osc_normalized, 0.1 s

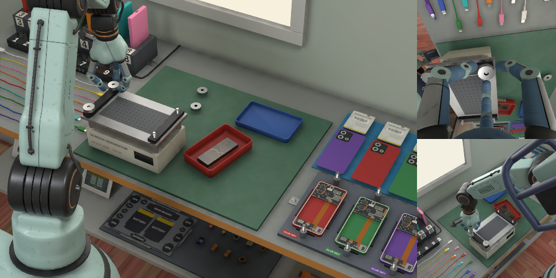R 414 190 142, 1 1 -100, 81 -59 0, 37, tips 0 -26 146, 23 13 146, -23 13 147. Base. Camera -679 -787 1222, 63 40 -66, 52 -85 -2

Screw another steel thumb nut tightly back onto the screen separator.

[0.000, 0.000, 0.000, -0.013, 0.002, 0.327, 0.47, 0.000, 0.000, 0.000, 0.000, 0.000, 0.000, 0.000, 0.000, 0.000, 0.000, 0.000, 0.000]
